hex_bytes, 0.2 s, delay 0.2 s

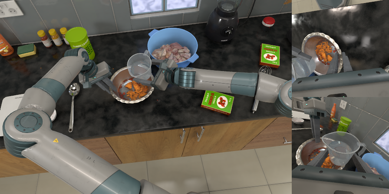R -66 738 596, -72 45 53, 49 -21 84, 94. L -214 791 531, 30 95 7, -92 31 -25, 16. Camera 858, -6 85 52, 100 7 0

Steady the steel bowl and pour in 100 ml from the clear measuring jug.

7F37FF77C7FA7FB83057C800800800800800800E4B
